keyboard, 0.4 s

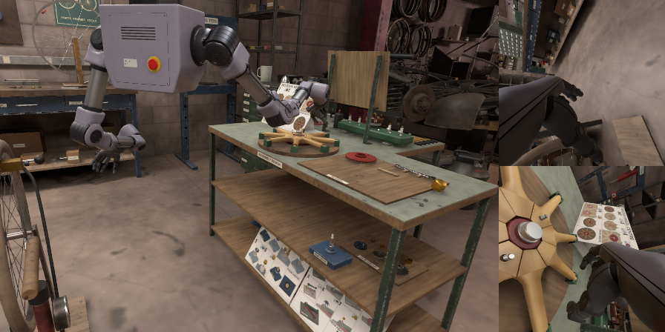R 384 312 1591, 51 84 17, -29 -3 96, 41, tips 15 6 122, 24 81 116, 5 43 75, -11 40 66, -27 38 59. L -674 565 1443, -18 85 -49, 84 -12 -52, 96, tips 15 12 123, 26 -105 124, 5 -106 125, -16 -106 122, -40 -102 103. Base. Camera 1232, 1 33 94, 100 -4 0

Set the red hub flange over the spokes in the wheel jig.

R> d21 s37 k1 e15 j4 x9 thumb 0 4 -2 index 1 -1 0
